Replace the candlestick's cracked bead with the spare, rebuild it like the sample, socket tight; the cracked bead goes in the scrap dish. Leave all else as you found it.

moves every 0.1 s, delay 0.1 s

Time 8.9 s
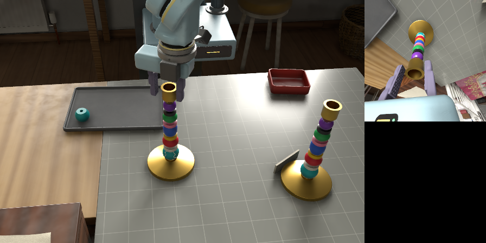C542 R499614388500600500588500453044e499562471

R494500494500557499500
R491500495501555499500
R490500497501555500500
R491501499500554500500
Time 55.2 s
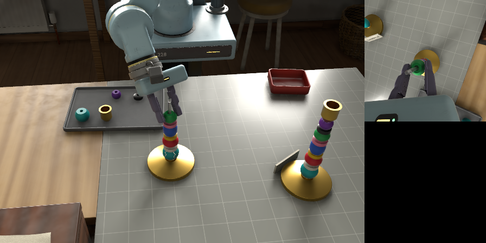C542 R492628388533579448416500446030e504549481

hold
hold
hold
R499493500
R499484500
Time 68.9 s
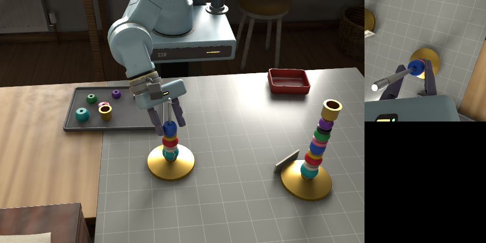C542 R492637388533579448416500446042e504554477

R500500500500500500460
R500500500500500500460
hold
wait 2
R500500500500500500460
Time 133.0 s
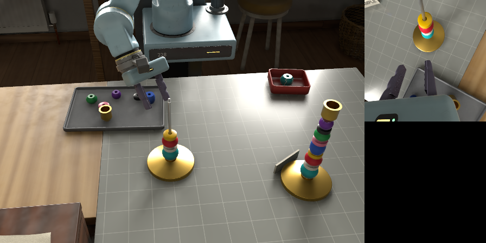C542 R483638414539579452423499436042e499544486

R484522560501487500500
R485521556501489499500
R489516543500492499500
R493511529500494500500
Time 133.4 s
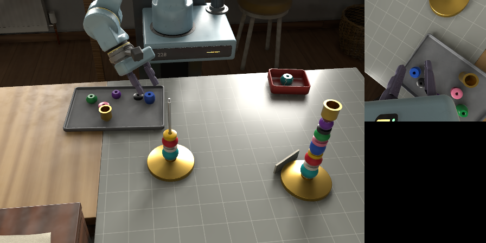C542 R476647438547578460435500424042e488540490

R497506514
R498502505501499500500
hold
hold
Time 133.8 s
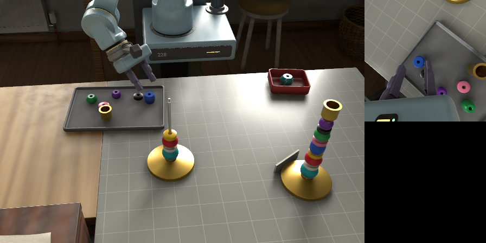C542 R475649444549579462438500421042e484540491

R503510497500499500500
R507520495
R506524496
R504522499500500501500
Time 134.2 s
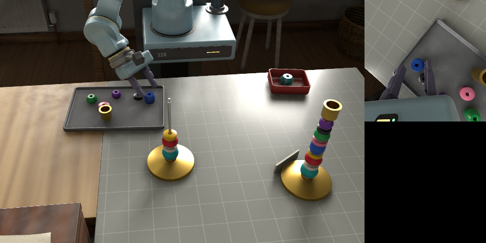C542 R477655442549579462439500421042e484543487

R501515501
R501507502
R501502502
hold
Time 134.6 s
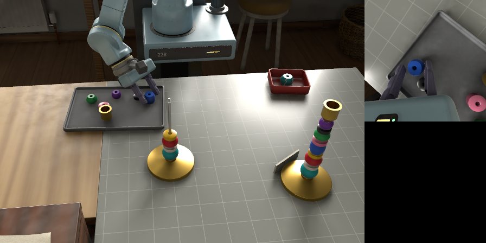C542 R477660443548579462439499421042e483547483

hold
R500500500500500500460
R500500500500500500460
R500500500500500500460
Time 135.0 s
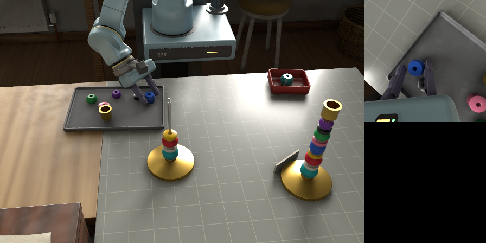C542 R478660443548579462439499421036e483547483

hold
hold
hold
hold
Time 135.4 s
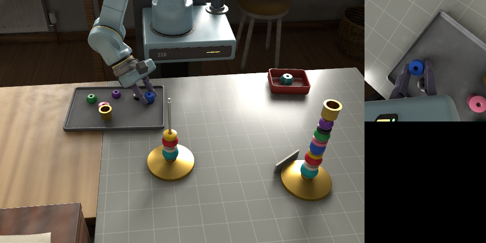C542 R478660443548579462439500421029e483547483

hold
R500491500
R500480498
R503467489500502500500
R505459476500505500500
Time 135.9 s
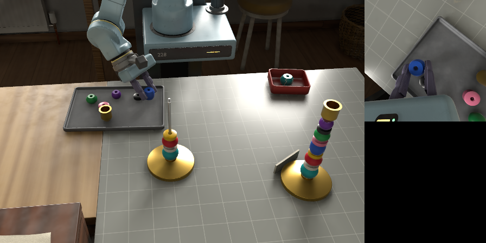C542 R478654442548579462439500421029e484544486

R509458465500507500500
R510460456500509500500
R512462453500509500500
R511463453500510500500
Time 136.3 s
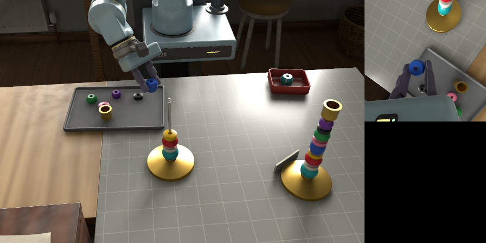C542 R481637426544579458430500428029e492538493

R511462453499510500500
R511462453499510500500
R511463455500509500500e519508492
R511466457500509500500
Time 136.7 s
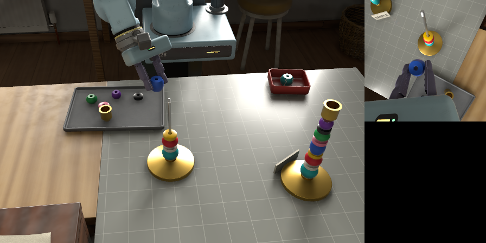C542 R486620405537579452421500439029e500538492

R508475468499507500500
R504484480499504500500
R502492491500502499500
hold
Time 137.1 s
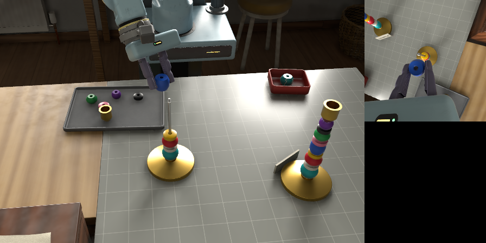C542 R489610393533579448416500446029e506542489

hold
hold
R503501495
R507501490499500500500
R509503489
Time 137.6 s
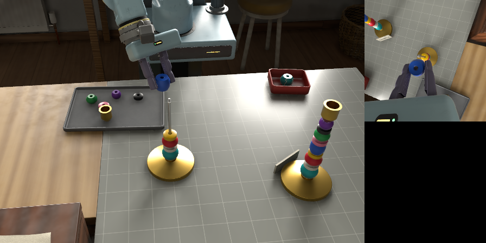C542 R489610392533579448416500446029e506543488

R507503491
R504504495
R501505498
R500507500
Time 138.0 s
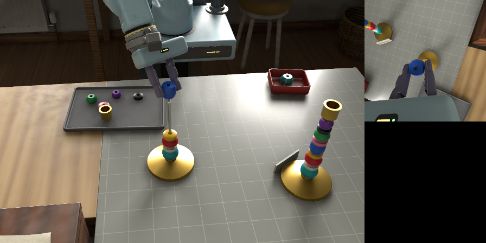C542 R492611388533579448416500446029e507545485

R500511500
R500518500
R499526500
R499535499
